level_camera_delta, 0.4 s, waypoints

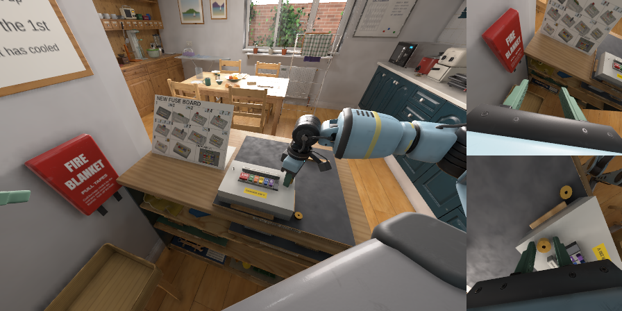R 205 435 380, -1 100 0, -64 0 -77, 35. L -415 232 167, 6 74 66, 100 0 -9, 62. Base. Head -20 40. Camera 532, 0 64 77, 100 0 0

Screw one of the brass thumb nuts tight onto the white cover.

R500500500500507500465 L500500500 E501500
